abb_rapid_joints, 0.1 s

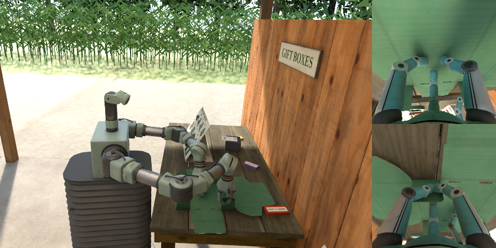R joints 89 43 -83 80 126 -111 -72, 585 -282 51, 6 8 -100, -82 58 0, 0, tips 0 -7 146, 6 2 146, -9 4 146. L joints 85 -2 -85 79 -126 96 76, 493 -154 19, 6 -25 -97, 91 40 -5, 28, tips 0 23 146, 17 -12 145, -19 -12 146. Torso joints 252. Base. Camera 168 -1367 904, 17 92 -36, 99 -16 5
T_ROB_R: MoveAbsJ [89.3,42.6,-82.8,79.7,125.5,-110.7,-71.8], vmax, fine, tool0;
T_ROB_R: g_MoveTo 0.0;
T_ROB_R: Set_thumb [0.0,-6.9,145.8];
T_ROB_R: Set_index [5.6,2.0,145.5];
T_ROB_R: Set_middle [-9.0,3.7,146.3];
T_ROB_L: MoveAbsJ [85.2,-1.9,-84.5,79.4,-125.9,95.6,76.3], vmax, fine, tool0;
T_ROB_L: g_MoveTo 28.3;
T_ROB_L: Set_thumb [0.0,23.0,146.4];
T_ROB_L: Set_index [17.4,-11.7,144.8];
T_ROB_L: Set_middle [-19.3,-11.6,146.4];
Set_torso [252.2];
Set_base [0.0,0.0,0.0];

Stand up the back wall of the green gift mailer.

T_ROB_R: MoveAbsJ [87.4,48.6,-80.8,94.1,115.8,-104.1,-67.4], vmax, fine, tool0;
T_ROB_R: g_MoveTo 25.0;
T_ROB_R: Set_thumb [0.0,14.8,131.6];
T_ROB_R: Set_index [-20.0,-11.6,124.0];
T_ROB_R: Set_middle [20.4,-11.3,122.8];
T_ROB_L: MoveAbsJ [83.6,-1.8,-85.3,79.5,-126.9,94.4,76.8], vmax, fine, tool0;
T_ROB_L: g_MoveTo 50.2;
T_ROB_L: Set_thumb [0.0,23.4,146.6];
T_ROB_L: Set_index [47.9,-20.7,151.8];
T_ROB_L: Set_middle [-19.6,-11.9,146.5];
Set_base [0.1,0.0,0.0];
